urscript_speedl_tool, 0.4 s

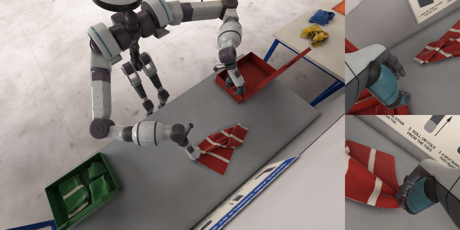R 55 1101 221, 0 100 0, 60 0 -80, 0, tips 22 53 151, 32 64 153, 6 68 153. L 333 953 620, 1 100 0, -69 0 72, 44, tips 22 -26 153, 29 -90 155, 6 -91 154. Base. Camera 1988, -6 90 42, 100 7 0

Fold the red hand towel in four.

speedl(in_tool([-0.112, -0.027, -0.003, -0.01, -0.02, 0.03]), a=5) # right
rq_move(255) # right
set_thumb([0.000, 0.000, 0.000]) # right
set_index([0.000, 0.000, 0.000]) # right
set_middle([0.000, 0.000, 0.000]) # right
speedl(in_tool([0.000, 0.000, 0.000, 0.00, 0.00, 0.00]), a=5) # left
rq_move(159) # left
set_thumb([0.000, 0.000, 0.000]) # left
set_index([0.000, 0.000, 0.000]) # left
set_middle([0.000, 0.000, 0.000]) # left
set_base([0.000, 0.000, 0.000])
